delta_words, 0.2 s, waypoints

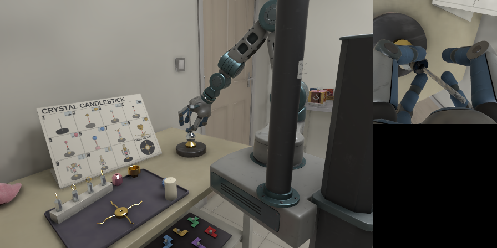R -6 289 990, -53 78 34, -8 -45 89, 41, tips 0 -32 157, 28 0 156, 0 28 156, -31 0 157. Base. Camera 421, -1 28 96, 100 4 0

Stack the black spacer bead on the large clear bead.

R right 1 down 5 close 1i500500500m500500500r500500500 B500500500
